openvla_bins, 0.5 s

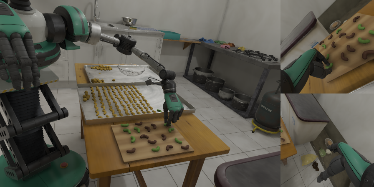R -250 -44 389, -13 90 41, 76 36 -54, 96, tips 15 -12 123, 21 106 124, 4 106 125, -13 107 122, -28 104 102. L 126 135 870, -13 90 43, -36 -44 82, 0, tips 15 -35 124, 16 -56 126, 6 -44 72, -10 -40 63, -21 -39 57. Base. Camera 490, 13 -90 -41

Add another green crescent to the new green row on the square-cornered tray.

128 128 128 128 128 128 255 128 128 128 128 128 128 128 128 128 128 128 128 128 128 128 130 116 122 128 128 128 0 128 128 128 128 128 128 128 128 124 128 127 125 128 127 126 128 128 128
